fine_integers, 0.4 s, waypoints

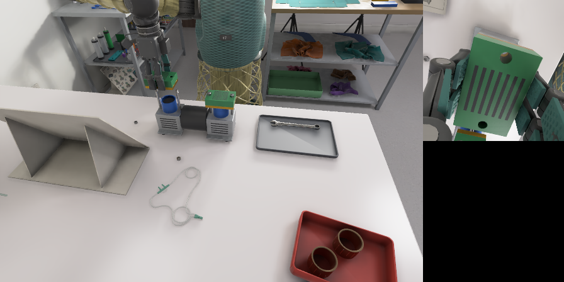R 744 -162 202, 0 1 -100, -100 8 0, 58. Base. Camera 1403 112 603, -69 -13 -71, -13 99 -5
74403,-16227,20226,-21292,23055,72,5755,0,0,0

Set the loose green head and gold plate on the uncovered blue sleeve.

74474,-15376,19771,-21291,23042,60,4766,2,0,4
